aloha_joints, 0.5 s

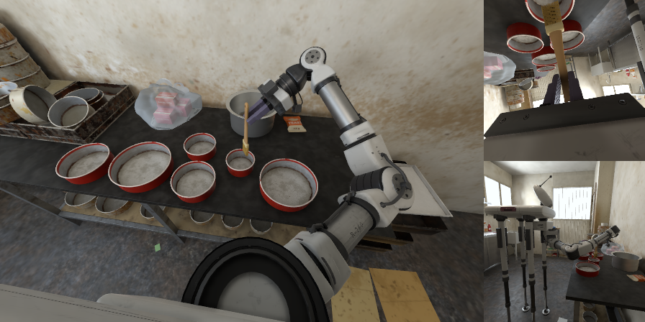R joints 53 83 -65 90 139 -100 113, 684 48 1009, -40 71 -57, -87 -49 0, 16. Torso joints 538. Base. Head 8 50. Camera 246 11 1326, 64 9 -77, 14 -99 0
[0.924, 1.456, -1.142, 1.573, 2.426, -1.746, 1.975, 0.15, 0.538, 0.000, 0.000, 0.000, 0.139, 0.872]

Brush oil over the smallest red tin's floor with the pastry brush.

[0.945, 1.397, -1.177, 1.604, 2.372, -1.736, 1.942, 0.11, 0.538, 0.000, 0.000, 0.000, 0.139, 0.871]
